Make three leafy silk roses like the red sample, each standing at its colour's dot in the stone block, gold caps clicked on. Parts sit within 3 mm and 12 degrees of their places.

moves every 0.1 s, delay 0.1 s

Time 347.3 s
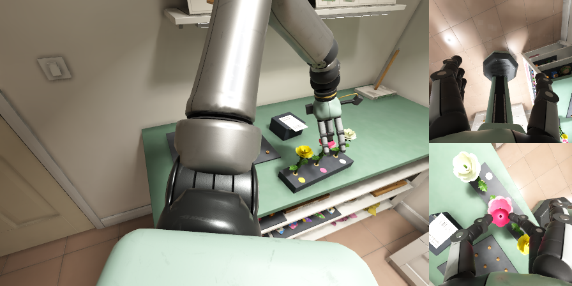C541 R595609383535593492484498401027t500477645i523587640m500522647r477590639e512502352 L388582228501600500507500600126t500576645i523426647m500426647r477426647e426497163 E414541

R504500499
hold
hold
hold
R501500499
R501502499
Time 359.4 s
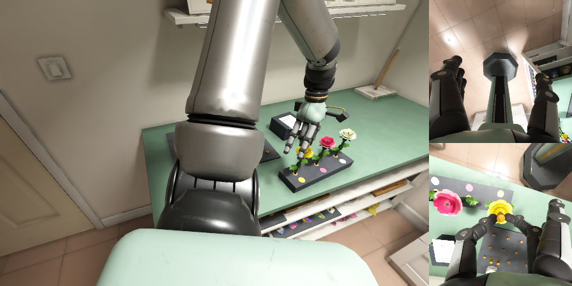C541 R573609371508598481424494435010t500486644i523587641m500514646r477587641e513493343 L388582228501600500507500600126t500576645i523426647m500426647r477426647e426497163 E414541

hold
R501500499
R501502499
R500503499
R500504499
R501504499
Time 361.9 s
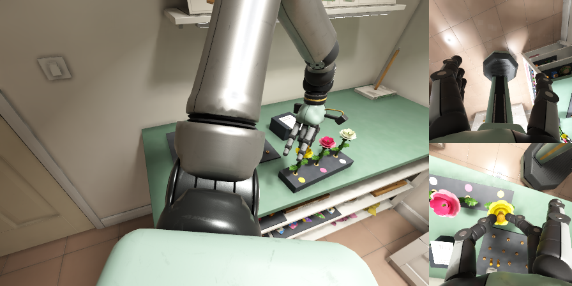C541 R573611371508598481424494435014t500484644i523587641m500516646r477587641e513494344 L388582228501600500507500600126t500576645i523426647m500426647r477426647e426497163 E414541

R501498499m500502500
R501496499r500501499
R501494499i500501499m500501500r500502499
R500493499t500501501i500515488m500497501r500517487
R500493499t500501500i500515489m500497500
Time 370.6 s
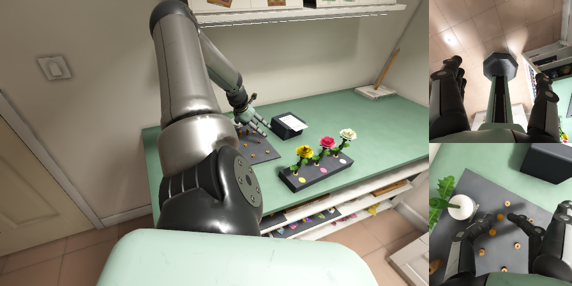C541 R537639436534587537577496436023t500479645i523599632m500519647r477601631e477524365 L388582228501600500507500600126t500576645i523426647m500426647r477426647e427497163 E414541

R501515499
R501512499
R501507498
R501504499t500502500i500503497m500498500
Rt500505500m500495500
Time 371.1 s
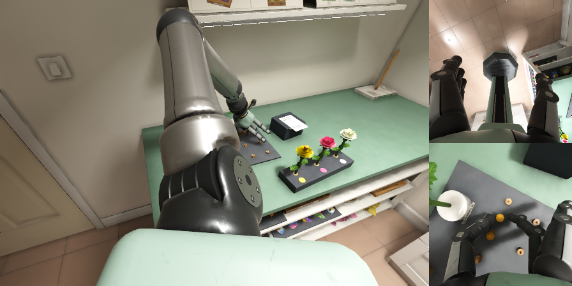C541 R537645436534587537577497436023t500479645i523599632m500519647r477601631e479528367 L388582228501600500507500600126t500576645i523426647m500426647r477426647e427497162 E414541

R501499499m500495500
Rt500505500m500495500
Rt500505500m500494500
Rt500505500m500494500
Rt500502499m500495498r500501499
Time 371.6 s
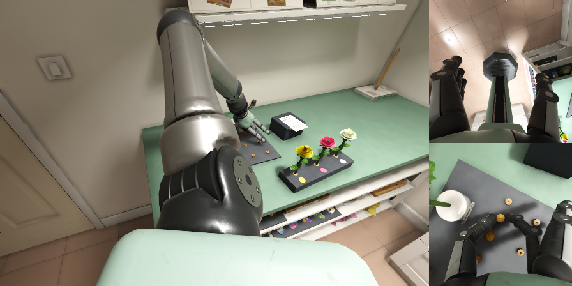C541 R537646436534587537577497436012t500484645i523599633m500514648r477601631e479529367 L388582228501600500507500600126t500576645i523426647m500426647r477426647e427497163 E414541

Rt500505497i500501499m500490495r500498501
Rt500506497i500497503m500489495r500494505
Rt500508497i500494504r500493506
Ri500494504r500494504
Ri500494504r500496503
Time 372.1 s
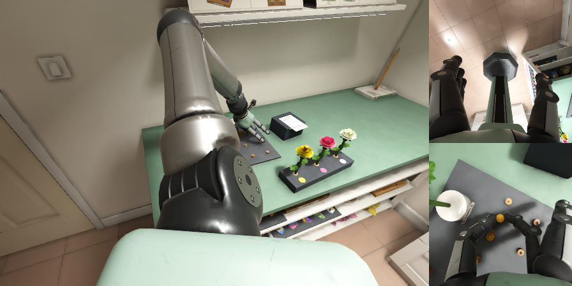C541 R537646436534587537577497436010t500485645i523593637m500513647r477594637e479529367 L388582228501600500507500600126t500576645i523426647m500426647r477426647e427497163 E414541

Ri500493504m500489496r500496502
Ri500493504r500495503
R501495499i500493504
R501490499i500493504r500495503
R501482498
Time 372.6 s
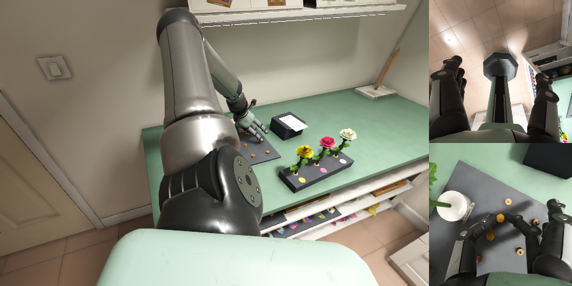C541 R537645436534587537577497436010t500485645i523584642m500513647r477587641e479528367 L388582228501600500507500600126t500576645i523426647m500426647r477426647e427497162 E414541

R504476495
R513471486
R524468476
R533468468
R536470464e500487493
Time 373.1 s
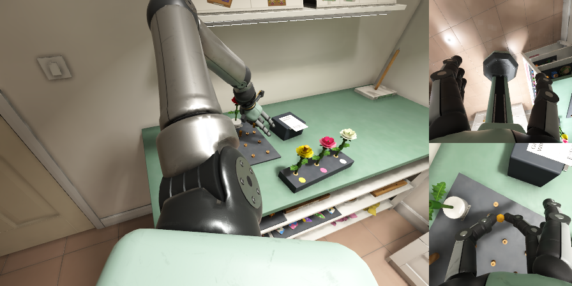C541 R543632431534587537577497436010t500485645i523580645m500513647r477583643e477520363 L389582228501600500507500600126t500576645i523426647m500426647r477426647e427497162 E414541

R539471461
R538471461500501500500
R538472462500508500500
R539472462500516500500
R537472463499523500500
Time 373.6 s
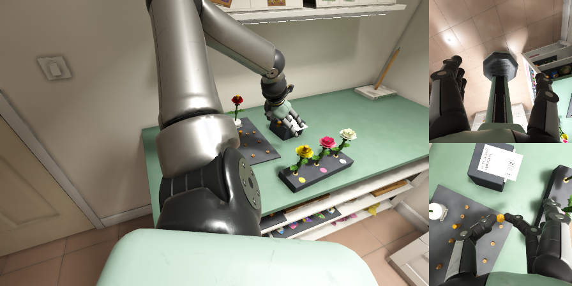C541 R564615409537587534572497430010t500485645i523580645m500513647r477583643e479513360 L388582228501600500507500600126t500576645i523426647m500426647r477426647e426497163 E414541

R537472463499528500500
R538474462500530500500
R538478463500528500500
R536489466500523500500
R530502471499516500500
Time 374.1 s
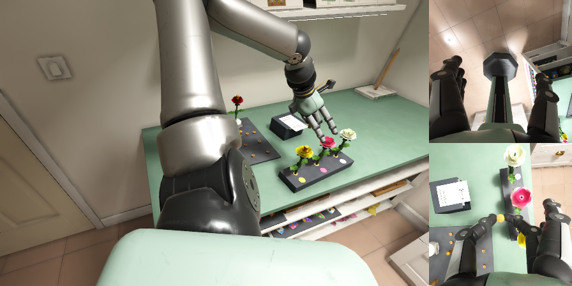C541 R584602389548587513530497405010t500485645i523580645m500513647r477583643e483509358 L388582228501600500507500600126t500576645i523426647m500426647r477426647e427497163 E414541

R522510478499509500500
R513511487
R506507493
hold
R501500498
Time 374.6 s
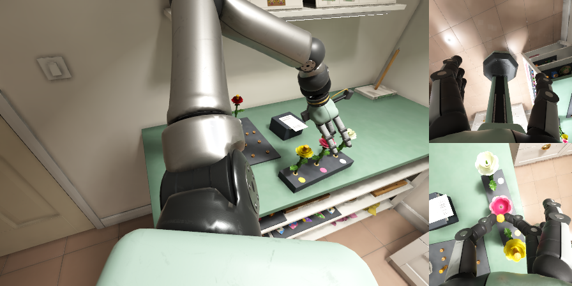C541 R592607381549587506519497402010t500485645i523580645m500513647r477583643e489512361 L388582228501600500507500600126t500576645i523426647m500426647r477426647e426497163 E414541

hold
hold
hold
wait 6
R507501500e504506504
R513503501
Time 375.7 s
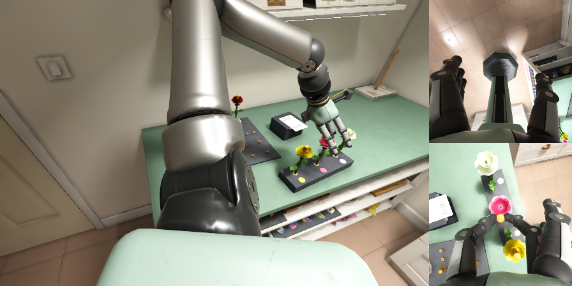C541 R592607381549587507519497402010t500485645i523580645m500513647r477583643e489512361 L388582228501600500507500600126t500576645i523426647m500426647r477426647e426497163 E414541

R514505500500501501500
R512504500
R508502499
R504500499
R502499499
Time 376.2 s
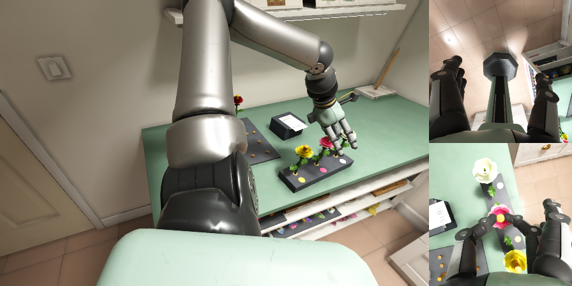C541 R597609382549587506518497402010t500485645i523580645m500513647r477583643e494516363 L388582228501600500507500600126t500576645i523426647m500426647r477426647e426497163 E414541

hold
hold
R501500499
R501502499
R500504499
R500505499
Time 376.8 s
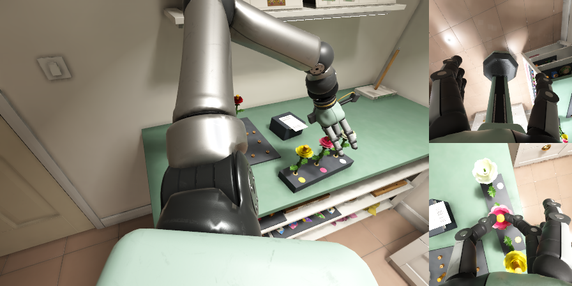C541 R598609382549587506518497402010t500485645i523580645m500513647r477583643e495516363 L388582228501600500507500600126t500576645i523426647m500426647r477426647e426497163 E414541

R501504499
R501502499
hold
R501499499
hold
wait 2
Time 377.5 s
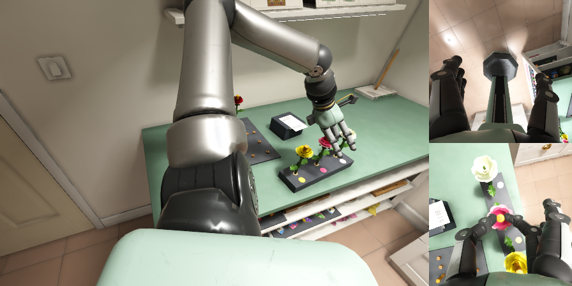C541 R598611382549587506518497402010t500485645i523580645m500513647r477583643e495516364 L388582228501600500507500600126t500576645i523426647m500426647r477426647e426497163 E414541

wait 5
Rt500503499m500494498
Rt500501500m500499500
Rt500499500m500501500
hold
Rt500498500m500501500
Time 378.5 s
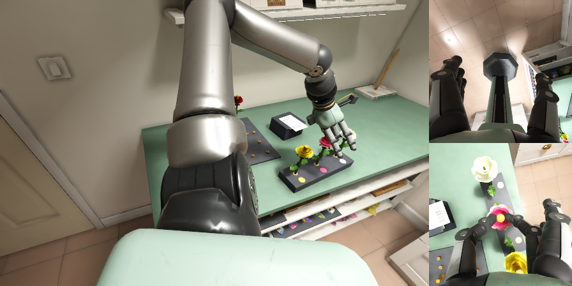C541 R598611382549587506518497402012t500485645i523580645m500514647r477583643e495516364 L388582228501600500507500600126t500576645i523426647m500426647r477426647e426497163 E414541

Rm500501500
Rt500496500m500503500
Rt500496500m500504500
Rt500496500m500505500
R501500498t500498500i500505497m500503500r500504497
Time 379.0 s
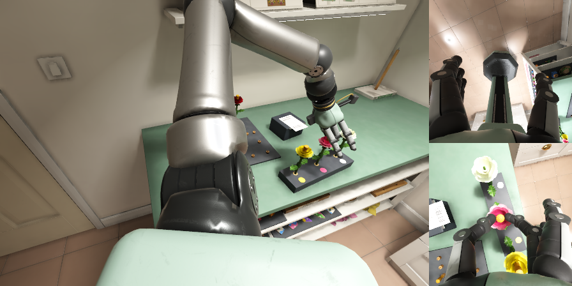C541 R598611382549587506518497402016t500482645i523580645m500516647r477583643e495516364 L388582228501600500507500600126t500576645i523426647m500426647r477426647e426497163 E414541

R501498498t500501500i500513492m500501500r500511493
R501496499t500501500i500517490m500499500r500513492
R501494499i500518487m500498500r500515489
R501493499t500504500m500496500
R501493498t500503499i500505495m500494498
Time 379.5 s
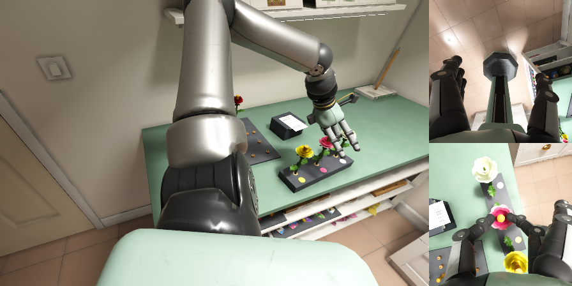C541 R598610382549587506518497402019t500481645i523596635m500518647r477597634e495516363 L388582228501600500507500600126t500576645i523426647m500426647r477426647e426497163 E414541

Rt500501500i500503498m500498500
R500498499t500501500m500497499
Rt500505498i500498502m500492497r500499501
Rt500501500i500499500m500499500r500501499
Rt500503501m500499501
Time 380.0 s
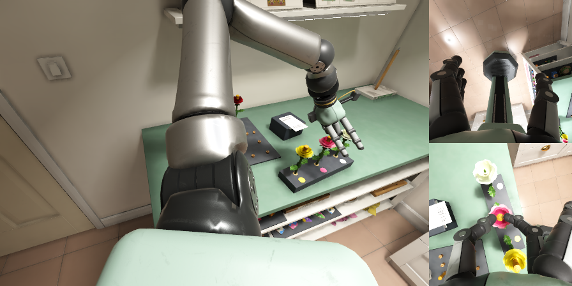C541 R597608382549587506518497402010t500484644i523602629m500511645r477602630e494515363 L388582228501600500507500600126t500576645i523426647m500426647r477426647e426497163 E414541

Ri500502498r500501499
Rt500503501i500502499m500499501
Rt500503499i500501500m500494498r500500499
Rt500501500m500500501r500501499
R501501499t500501500m500501501r500503497
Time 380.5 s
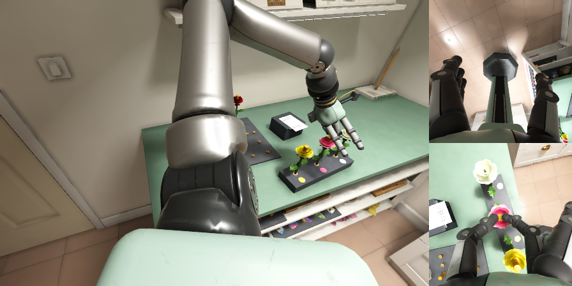C541 R597608382549587506518497402004t500488645i523604628m500509646r477601631e494515363 L388582228501600500507500600126t500576645i523426647m500426647r477426647e426497163 E414541

R501504499m500502501r500503498
R501505499r500504497
R501505499r500502498
R501507498
R501508498
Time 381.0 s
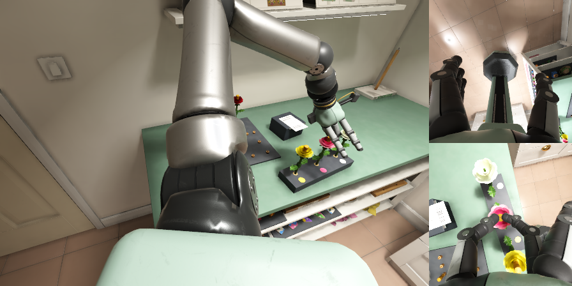C541 R598609382549587506518497402004t500489645i523603629m500510646r477603629e494516364 L388582228501600500507500600126t500576645i523426647m500426647r477426647e426497163 E414541

R500510499500500501500r500502498
R500512500
R501500499t500499501
hold
hold
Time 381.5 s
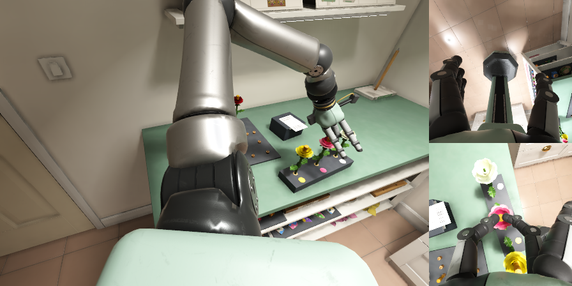C541 R598609382549587507518497402004t500489644i523603629m500511646r477601631e495516364 L388582229501600500507500600126t500576645i523426647m500426647r477426647e427497164 E414541

R500500499500500500500
R500500498
Rm500499500
hold
R501501499
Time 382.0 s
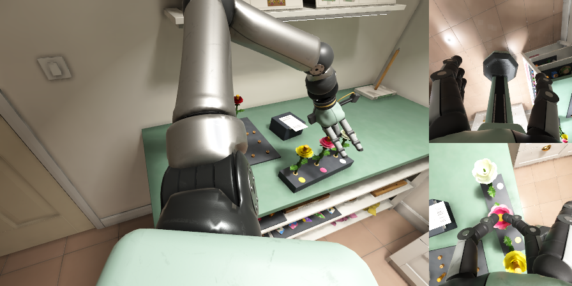C541 R598609382549587507518497402005t500488645i523603629m500510647r477601631e495516363 L388582228501600500507500600126t500576645i523426647m500426647r477426647e426497163 E414541

R500501499t500497500m500501500
R499501499t500496500m500502500
R499496499
R499484500500499501500t500493500m500506500
R493476505500498500500t500490500m500508500
R476479517500495500500t500494500
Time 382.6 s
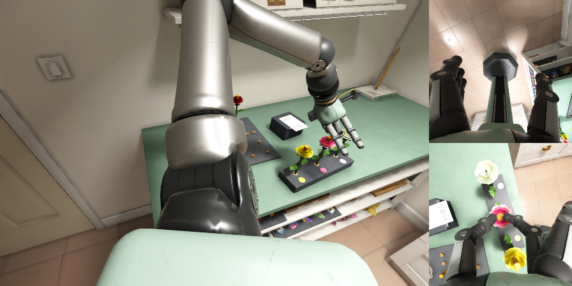C541 R597605382549587507519497402013t500483645i523603629m500514647r477601631e494514362 L388582228501600499507500600126t500576645i523426647m500426647r477426647e426497163 E414541

R461488528500491500500t500497500
R453497534500487500500
R451505535500486500500
R450512536500485500500
R453518535500487500500
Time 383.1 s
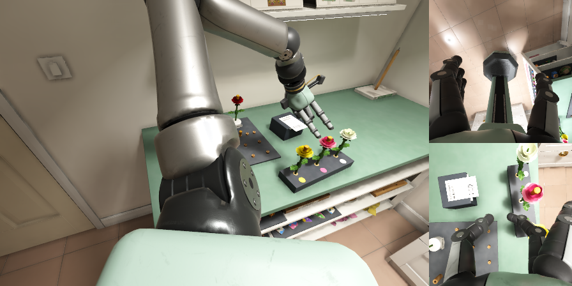C541 R574603399547587516539496408023t500479645i523603629m500519647r477601631e479509357 L388582228501600499507500600126t500576645i523426647m500426647r477426647e427497163 E414541

R454524534500490501500
R454527534500493501500
R455529533
R455529533501499500500
R455529533
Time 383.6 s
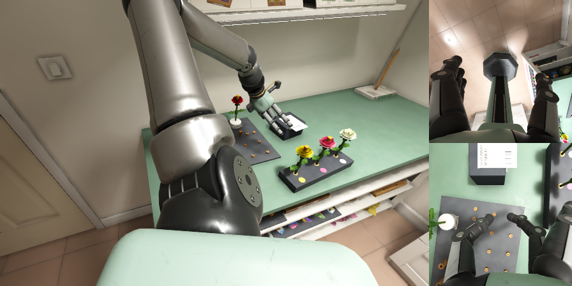C541 R549617418544587522551496414023t500479645i523603629m500519647r477601631e470513357 L388582228501600500507500600126t500576645i523426647m500426647r477426647e427497163 E414541

R456529532e490520508
R461528528e492522509
R470526521
R483522512
R495516504
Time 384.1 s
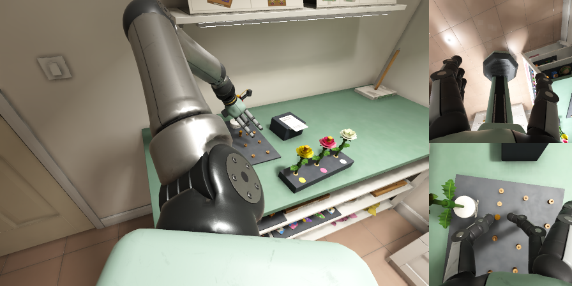C541 R529633433544587522551496414023t500479645i523603629m500519647r477601631e466523360 L389582228501600500507500600126t500576645i523426647m500426647r477426647e427497162 E414541

R499508500
R500502499
hold
hold
hold
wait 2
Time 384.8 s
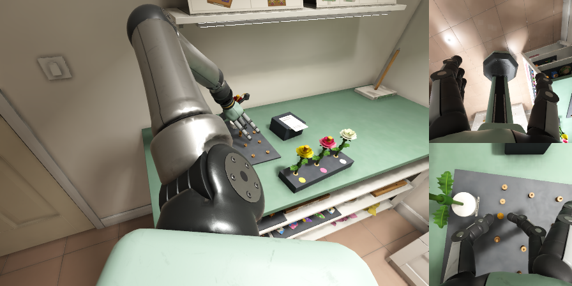C541 R528636433544587523551497414023t500479645i523603629m500519647r477601631e466526362 L389582228501600500507500600126t500576645i523426647m500426647r477426647e427497162 E414541

hold
R501498499
hold
hold
R501499499
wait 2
R502504499
R502509500
R502513500
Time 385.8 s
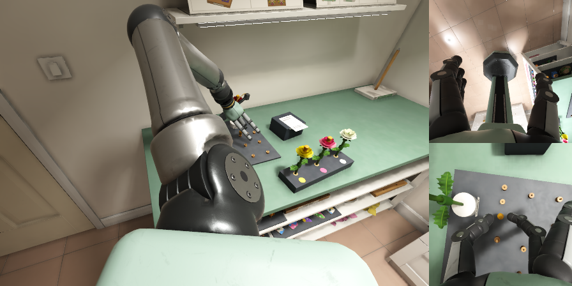C541 R528637433544587523551497414023t500479645i523603629m500519647r477601631e467526363 L389582228501600500507500600126t500576645i523426647m500426647r477426647e427497163 E414541

R501515500
R502515499
R501512499
R501508498e506503503
R500503499t500502500m500498500r500502498e507499502
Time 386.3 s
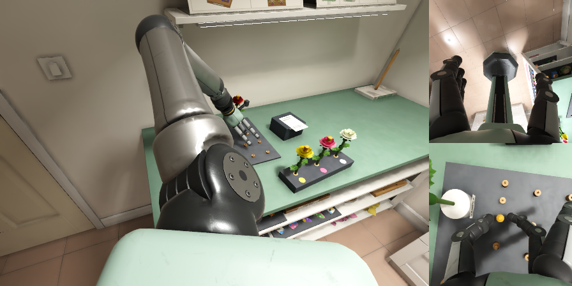C541 R528645433544587523551497414023t500479645i523603629m500519647r477601631e469531365 L389582228501600500507500600126t500576645i523426647m500426647r477426647e427497162 E414541

R500500499500500500500t500505500m500495500e504499501
R501499499t500505500m500495500
Rt500505500m500495500
Rt500505500m500495500
Rt500505500m500495500
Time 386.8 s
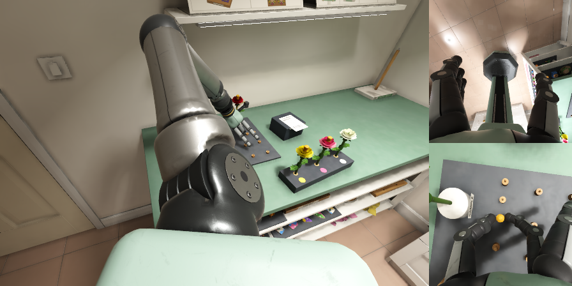C541 R528646433544587523551496414014t500483645i523603629m500515647r477600631e470530365 L389582228501600500507500600126t500576645i523426647m500426647r477426647e427497163 E414541

Rt500502499m500496498r500502498
Rt500505498i500497502m500491496r500499500
Rt500506497i500493506m500489495r500496504
Rt500507497r500494505
Ri500494505r500494504
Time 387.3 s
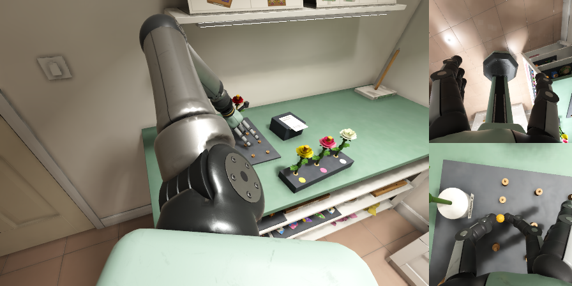C541 R528646433544587523551496414011t500485645i523599632m500513647r477597634e470530365 L389582228501600500507500600126t500576645i523426647m500426647r477426647e427497163 E414541

Ri500494505r500495504
Ri500493505r500495503
Rr500495503
R501495499
R501489499r500495503
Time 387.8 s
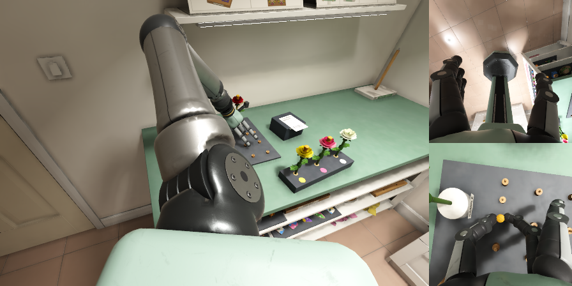C541 R528646433544587523551496414010t500485645i523589640m500513646r477589640e470530365 L389582228501600500507500600126t500576645i523426647m500426647r477426647e427497163 E414541

R502482498500501500500
R506476496r500496502
R520472491500503500500
R535470485500506500500
R547471480500509500500r500497501
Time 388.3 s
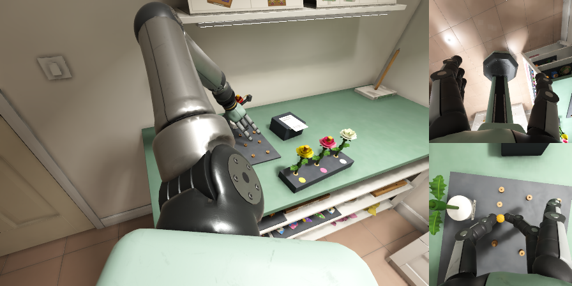C541 R532636432545587522549496413010t500485645i523586642m500513646r477583643e470524363 L389582228501600500507500600126t500576645i523426647m500426647r477426647e427497162 E414541

R551474478500511500500
R553475477500513500500r500497501e516494502
R552477477500514500500
R553476477500514500500
R553476476499515500500
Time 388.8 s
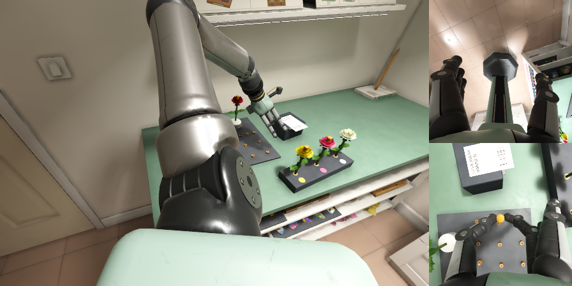C541 R558622421549587512529497404010t500485645i523586642m500513646r477579645e478519363 L388582228501600500507500600126t500576645i523426647m500426647r477426647e426497163 E414541

R552476477500515500500
R553476477500515500500
R552476477500514500500
R553476477500513499500
R553478477500512499500
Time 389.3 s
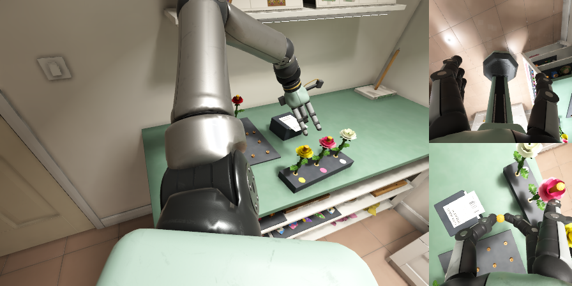C541 R586609408550587498502497400010t500485645i523586642m500513646r477579645e493517364 L388582228501600500507500600126t500576645i523426647m500426647r477426647e426497163 E414541

R552481477500511500500
R546491480500507500500e540495492
R539501483500505499500e544487484
R530508486500504499500e540489484
R520511490e529497490
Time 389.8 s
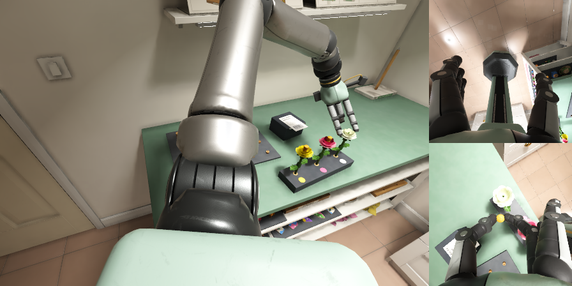C541 R611603398549587490485496401010t500485645i523586642m500513646r477579645e515514360 L388582228501600500507500600126t500576645i523426647m500426647r477426647e426497163 E414541

R511510494e516501495
Re506501499
hold
R500499499
hold
